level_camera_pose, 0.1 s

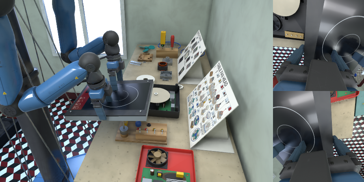R -142 518 697, 14 98 13, -15 15 -98, 94. L -108 519 893, 8 98 -17, -18 -16 -97, 94. Base. Camera 742, -1 53 85, 100 3 0
R465630424514598513485515402094 L473630473508598483482484403094 B500500500

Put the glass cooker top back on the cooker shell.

R465629427515598516486518403094 L473629470508598481482482403094 B502507500
